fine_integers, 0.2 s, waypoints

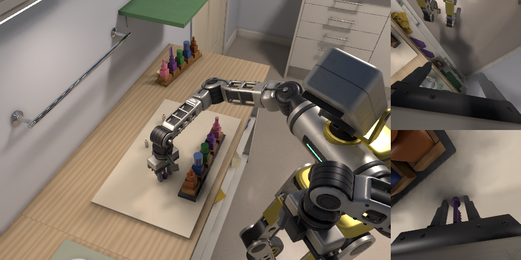R 461 -313 829, 0 0 -100, 91 41 0, 37. L 329 234 1204, 0 0 -100, 0 100 0, 110. Base. Camera 640 445 1837, -26 -66 -70, -94 35 1
46147,-31312,82882,17004,26407,-53,3683,32912,23375,120369,0,31416,-13,11000,0,0,0

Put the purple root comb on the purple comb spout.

46136,-31355,82876,17006,26398,-41,983,32913,23371,120368,1,31417,-11,11000,12,2,1
